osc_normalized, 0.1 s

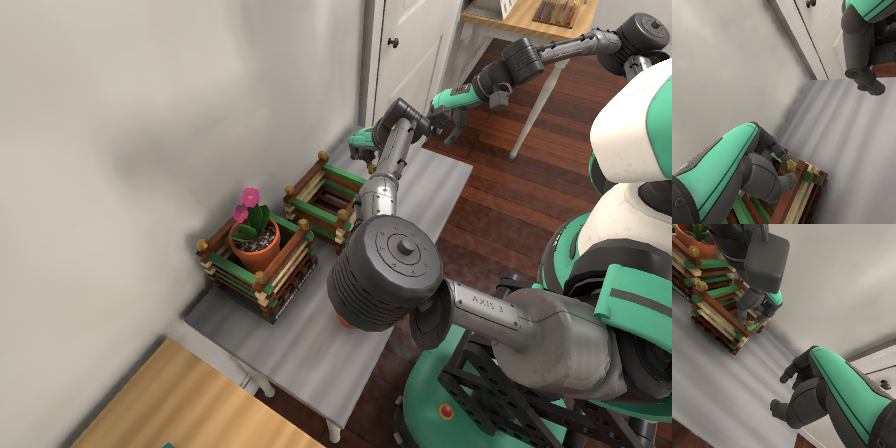R 444 -149 1004, 0 0 -100, 97 23 0, 15, tips 15 26 124, 15 68 126, 6 43 74, -10 40 66, -22 39 60. L 533 -9 964, -1 2 -100, -89 45 1, 7, tips 15 -30 124, 16 -60 125, 6 -45 63, -10 -43 56, -22 -42 51. Base. Camera 242 513 1514, 37 -49 -79, -80 -60 0

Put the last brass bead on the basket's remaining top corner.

[0.000, 0.000, 0.000, 0.000, 0.000, 0.000, 0.70, 0.000, 0.000, 0.000, 0.000, 0.000, 0.000, 0.000, 0.000, 0.000, 0.000, 0.000, 0.000, 0.000, 0.000, 0.000, 0.002, 0.001, -0.018, 0.007, 0.002, 0.000, 1.00, 0.000, 0.000, 0.000, 0.000, 0.000, 0.000, 0.000, 0.000, 0.000, 0.000, 0.000, 0.000, 0.000, 0.000, 0.000, 0.000, 0.000, 0.000]
